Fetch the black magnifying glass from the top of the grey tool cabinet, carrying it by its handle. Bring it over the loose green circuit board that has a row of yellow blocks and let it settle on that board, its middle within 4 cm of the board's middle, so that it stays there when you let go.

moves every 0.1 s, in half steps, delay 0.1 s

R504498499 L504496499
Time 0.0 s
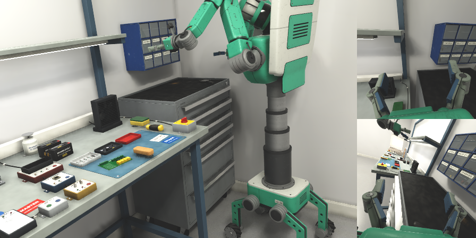C517 R563568801419507442442486580116e628490796 L468532691426507567564475573116e562478697

B498503502
B491510507
B482521514
B474532521
B467540527
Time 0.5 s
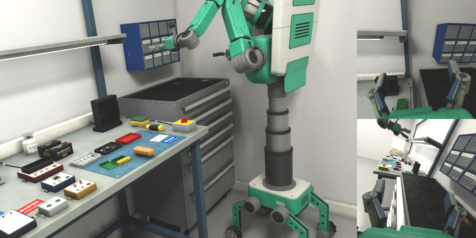C517 R560569791421506439439487578116e624490786 L470531678423507564561476576116e562478684

R489494481 B461545531
B458548533
B458548533
B459545533
B463541530
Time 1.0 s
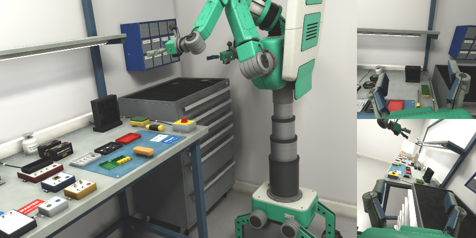C517 R547568746428508431430486570116e613490752 L471532623417507555552475582116e564478644

B469535525
B476527519
B484518513
hold
hold
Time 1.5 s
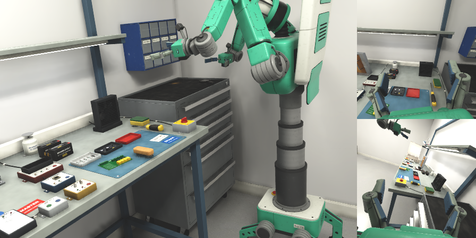C517 R545568725433507426426486566116e610490736 L477532597413507550547475585116e569478626

hold
hold
hold
hold
hold
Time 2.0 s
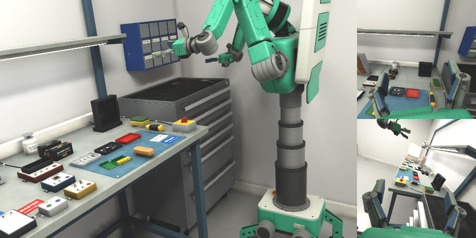C517 R545568727433507426426486566116e610490736 L477531599413507550547476585116e567478625

hold
hold
hold
hold
R503500514498508496460 B500500500
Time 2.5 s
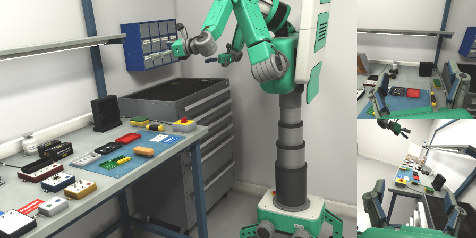C517 R545568726433507426426486566116e610490735 L476532599413507550547475585116e567478625

R501504530496516492460
R502506544497524488460
R502508552495530484500
R501510556495532484460
R501510556495532484470
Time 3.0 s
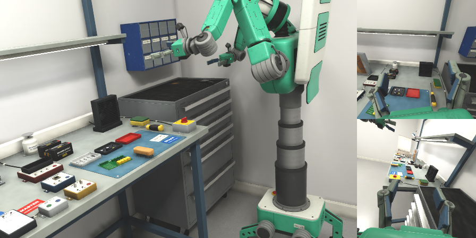C517 R544571737420513442441497581076e612489736 L476532599413507550547475585116e567478625

R499510556495532484500
R499510556495534482500
R501510556495534482500
R501510556495532484500
R501510556495532484500
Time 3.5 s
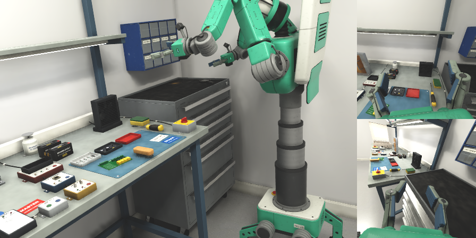C517 R544574752409524466468509594048e614487734 L476532599413507550547475585116e567478625

R501510556495532482500
R501510556493532482500
R501508554495532484500
R501510554495534484500
R501510556495534484500
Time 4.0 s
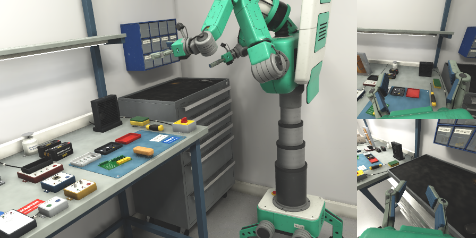C517 R544577767408538492498517598048e614485730 L476532599413507550547475585116e567478625

R501510556495532484500
R501510556495532482500
R503510556495532482500
R503510554495532484500e492504492
R503512554495532484500e490506496
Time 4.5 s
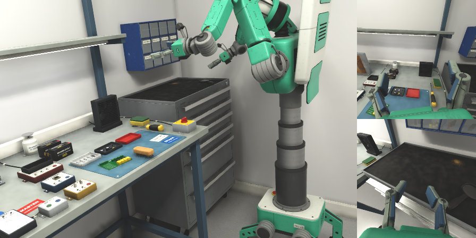C517 R543581782416552515529520593048e612486726 L476532599413507550547475585116e567478625

R503512554495532482500e488508497
R503512556495532482500e488508501
R503512556495534482500e490510510
R503512554495534484500e493510518
R503510554495532484500e499508528
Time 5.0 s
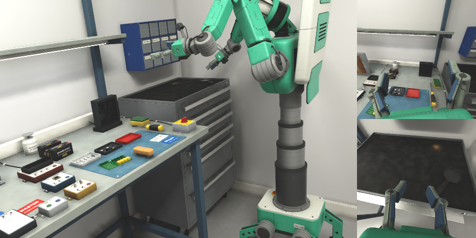C517 R543585797433565535558518579048e610487728 L476532599413507550547475585116e567478625

R503512554495532484500e506508544
R503512554495532482500e515508563
R503514554495532482500
R503512556497532484500
R505514556495532484500e518528585
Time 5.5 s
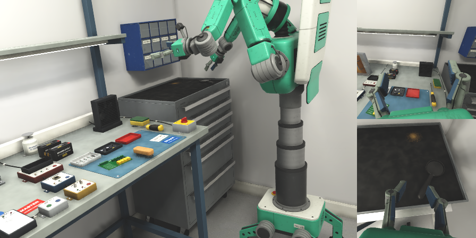C517 R543589811456576547580510558048e615490745 L476532599413507550547475585116e567478624

R506514552495532484500e505536570
R504514544495528486500
R504512536497524488500
R503510526496518490500
R503510516498514492500
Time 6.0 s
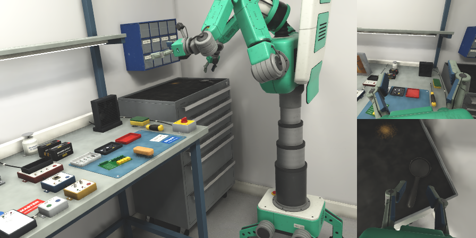C517 R544593822478583551593502538048e615498758 L476532599413507550547475585116e567478625

R504506508500508496500
hold
hold
R502496498500500500500
hold
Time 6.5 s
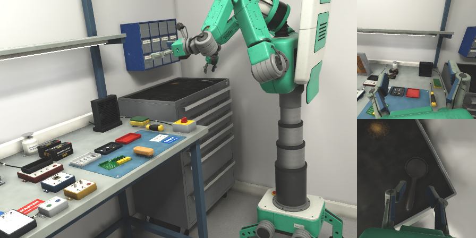C517 R544594824481583552594500534048e613499758 L477532599413507550547475585116e567478625

hold
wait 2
R502496496
R504494496
hold
hold
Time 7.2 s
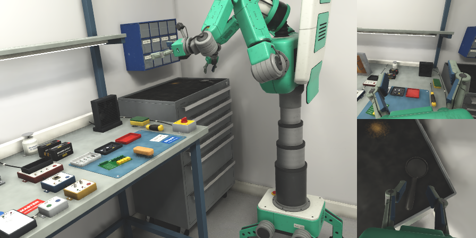C517 R544594823481583552594500534048e614499758 L476532599413507550547475585116e567478625

hold
R500516504
R496538510
R495554514
R495558514
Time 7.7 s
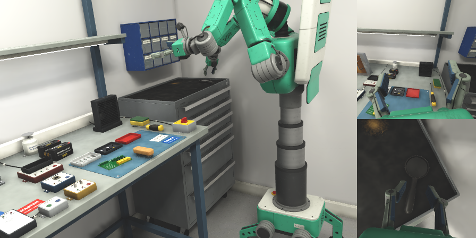C517 R543601825481583552594500534048e610504760 L476532599413507550547475585116e567478625

R498554510
R500542506
R500528502
R500520500
R500508500
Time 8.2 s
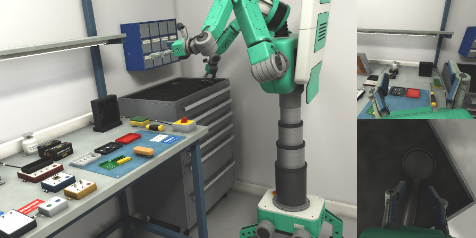C517 R542612827481583552594500534048e604510761 L476532599413507550547475585116e567478625

hold
hold
R504498498500500500460
R504498498500500500460
R502498498500500500460
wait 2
R504498500500500500460
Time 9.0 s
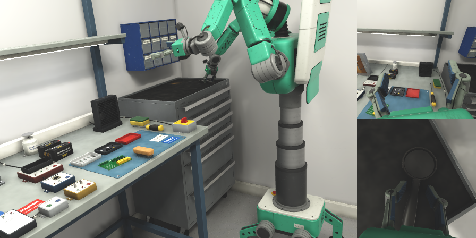C517 R542613827481583552594500534031e604511761 L476532599413507550547475585116e567478624

hold
hold
hold
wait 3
R502486498500498500500
R502474498500492500500
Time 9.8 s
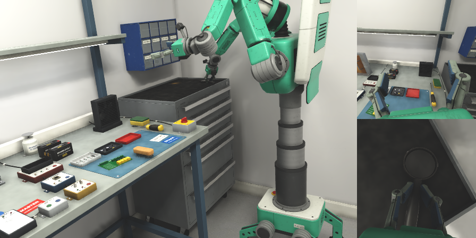C517 R543613827481584552594500534018e605510761 L476532599413507550547475585116e567478624

R500458498500482502500
R502448496500472502500
R504442494502468500500
R506444492502466500500
R508450490500470500500
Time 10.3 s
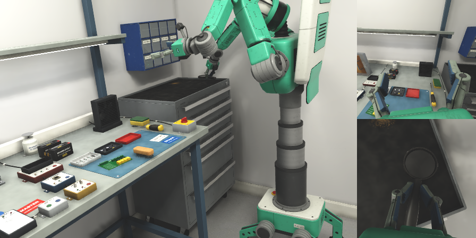C517 R543602827471583547585500553018e618503766 L477532599413507550547475585116e567478624

R508458490498474502500
R508464490500478502500
R510472490500482500500
R506482492
hold
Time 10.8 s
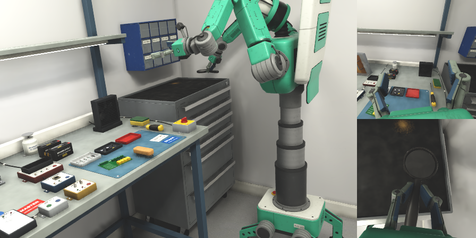C517 R545593825461583540572500570018e630500772 L477532599413507550547476585116e567478624

hold
hold
hold
hold
R500494496
hold
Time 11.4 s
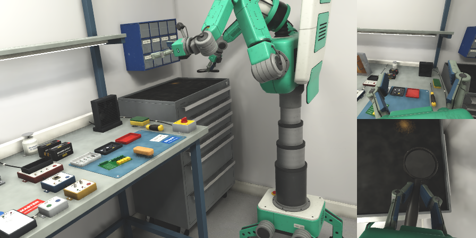C517 R545593825462583539572500570018e630500772 L477532599413507550547476585116e567478625

hold
hold
B500502501
B500506502
B501512504
R498494492 B501520506
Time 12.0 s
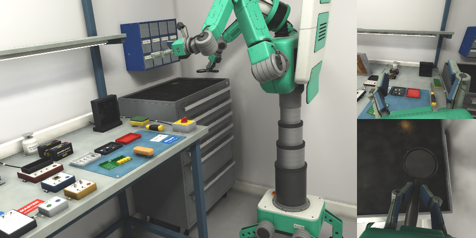C517 R543593823461584539571501570018e628500770 L476531597413507549546476585116e566478622

B501527509
B501534511
B501539513
B502545514
B502550516
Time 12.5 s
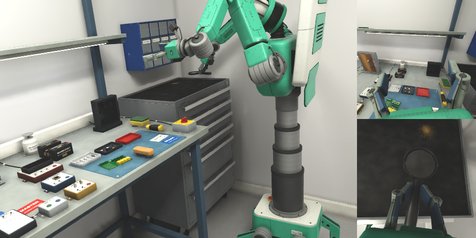C517 R525593803460583537568500573018e612500754 L468532575411507545542475587116e555478603

B502554518
B501559520
B502563521
B502567522
B502570523
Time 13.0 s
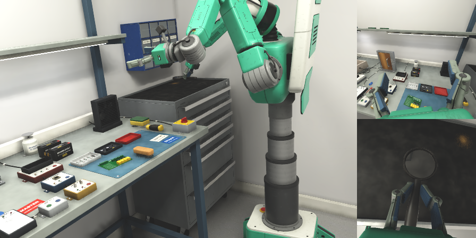C517 R497593769457583534563500578018e587500726 L456532537408507539536476590116e542478572

B501573524
B502574525
B502575525
B502576525
B501575525
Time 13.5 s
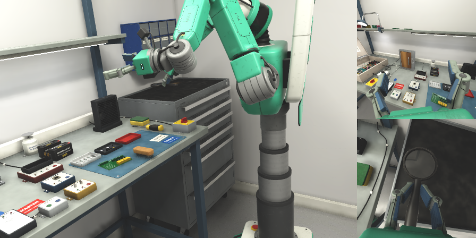C517 R465593723454584531556500583018e560500689 L446532488405507530528475593116e529478532

B502574525
B502573524
B502571524
B501569523
L503498497 B502566522
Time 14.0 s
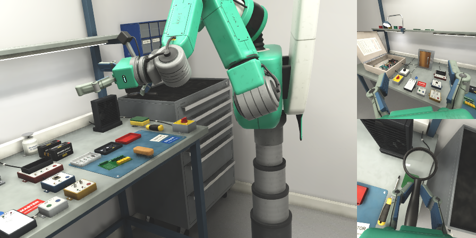C517 R439593676452584526548500588018e536500652 L440532441403507522519475595116e520478492

B502562520
B502557519
B501552517
R505498504499498502500 B501547516
B501541514
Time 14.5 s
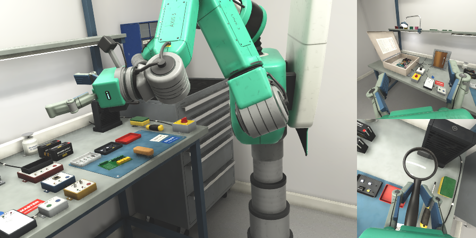C517 R421592638450583523542500591018e520500621 L439532402401507515513475596116e514478460

B502535512
B502529509
B501523508
B500516506
B500509503
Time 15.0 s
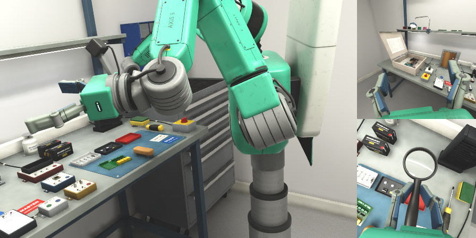C517 R413593619449583521538500592018e513501606 L439532385401507512510475596116e513478445

hold
hold
hold
hold
hold
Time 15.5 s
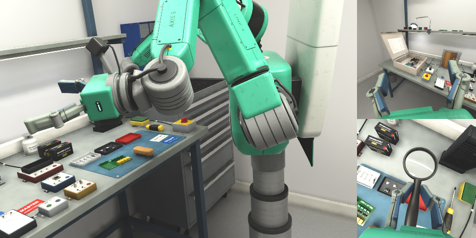C517 R414593619449583520538501592018e513501605 L439532385401507512510476597116e513478444

hold
R504496497 L502498496
Re502516523
Re509526542
Re509530546
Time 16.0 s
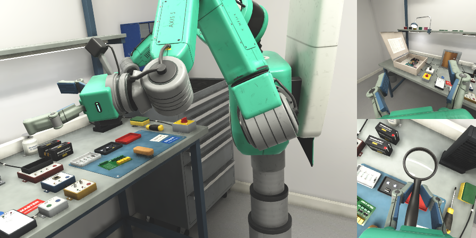C517 R414593618449583521538500592018e514502608 L439532384401507512510475596116e512478444

R503496495e508526539
R508498470500496500500e502510514
R514500443500490500500
R519500414502486501500
R525502397502484501500
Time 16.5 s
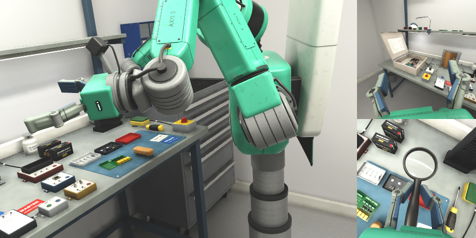C517 R416594609447583518533500595018e515502610 L439532385401507512510476597116e512478444

R526508391500484500500
R525516392498482499500e482484454
R524522394500482500500e479488452
R525526397500482500500
R525534399500484500500
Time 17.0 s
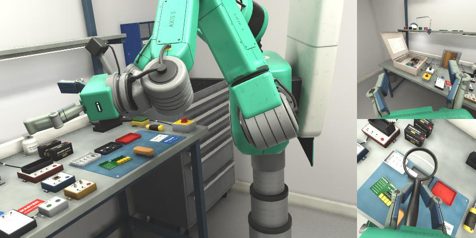C517 R422599581445583510518500598018e511496595 L439532385401507512510476596116e512478444

R525542403500484500500e465510452
R523556411500482500500e459530478
R519564423498484499500e453546500
R515570441498486499500
R512568461500490500500
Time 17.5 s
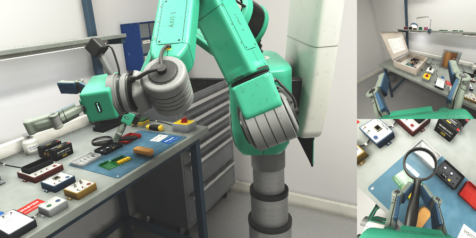C517 R427614559445584502503500600018e501503589 L439532384401507512510475596116e512478444

R509564478
R505554489
R504538497
R504524502499500502500
R504512502
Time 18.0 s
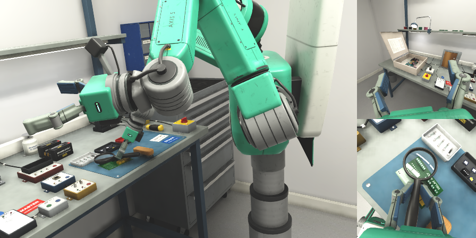C517 R428628556445584501501500600018e494515592 L439532384401507512510475596116e512478444

R502504501
hold
R503498499
hold
hold
hold
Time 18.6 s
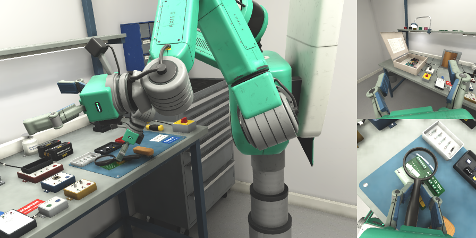C517 R428629556445583501501500600018e493516593 L439532384401507512510475596116e512478444

hold
R503496504
hold
hold
hold
R502498501500500500530
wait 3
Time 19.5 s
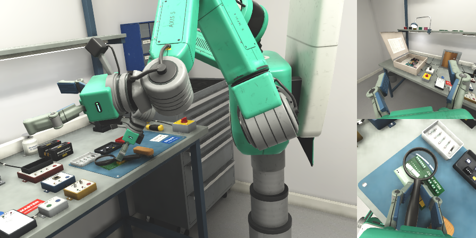C517 R428629556445584501501500600018e493516593 L439532384401507512510475596116e512478444

hold
hold
hold
hold
R506478501500500500527
R513454500
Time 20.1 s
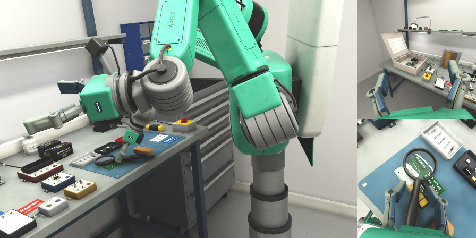C517 R428629556445584501501500600048e494515593 L439532384401507512510475596116e512478444

R525430499e537444493
R536418499
R542418500
R544428501
R544440501
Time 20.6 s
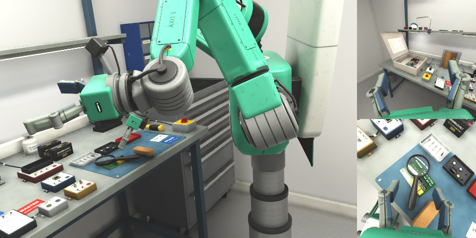C517 R435611556445583501501500600075e507498591 L439532384401507512510475596116e512478444

R539452501
R524472501
R511490501
hold
hold
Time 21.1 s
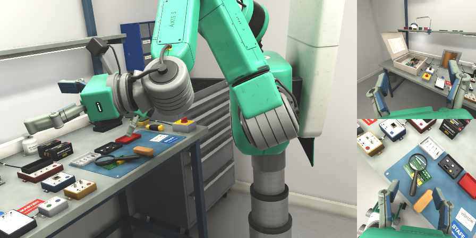C517 R442603556445583501501500600075e513492590 L439532384401507512510475596116e512478444

hold
hold
hold
hold
hold
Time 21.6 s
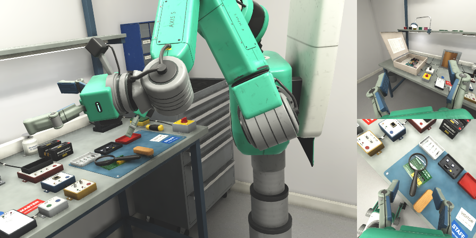C517 R442603556445584501501500600075e513492590 L439532384401507512510475596116e512478444

hold
hold
hold
hold
hold
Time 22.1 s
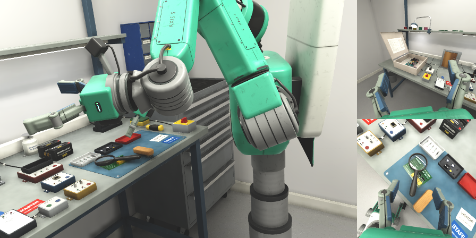C517 R441603556445584501501500600075e513492590 L439532384401507512510475596116e512478444

done
